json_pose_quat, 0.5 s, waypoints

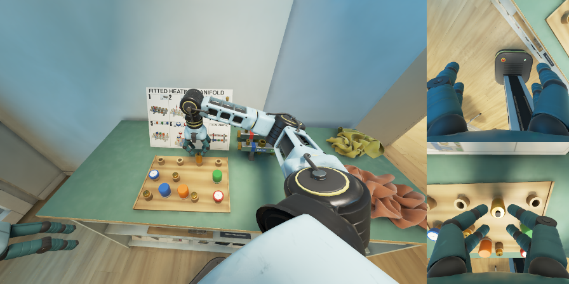R 470 -279 108, 0 -1 -100, -70 -72 0, 28, tips 19 -22 131, 19 22 131, -19 22 131, -19 -22 131. L 368 184 208, 0 0 -100, 0 -100 0, 112, tips 19 66 131, 19 -66 131, -19 -66 131, -19 66 131. Base. Head -41 44. Camera 115 -55 551, 54 -48 -69, -66 -75 0
{"right": {"position": [0.470, -0.279, 0.108], "rotation": [0.003, 0.926, -0.377, 0.001], "gripper": 0.028, "thumb": [0.019, -0.022, 0.131], "index": [0.019, 0.022, 0.131], "middle": [-0.019, 0.022, 0.131], "ring": [-0.019, -0.022, 0.131]}, "left": {"position": [0.368, 0.184, 0.208], "rotation": [0.000, 1.000, 0.000, -0.001], "gripper": 0.112, "thumb": [0.019, 0.066, 0.131], "index": [0.019, -0.066, 0.131], "middle": [-0.019, -0.066, 0.131], "ring": [-0.019, 0.066, 0.131]}, "base": [0.000, 0.000, 0.000], "head": [-0.720, 0.762]}

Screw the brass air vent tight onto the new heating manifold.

{"right": {"position": [0.470, -0.279, 0.074], "gripper": 0.014, "thumb": [0.019, -0.013, 0.129], "index": [0.019, 0.012, 0.129], "middle": [-0.019, 0.010, 0.128], "ring": [-0.019, -0.012, 0.129]}, "left": {"position": [0.369, 0.184, 0.208]}}
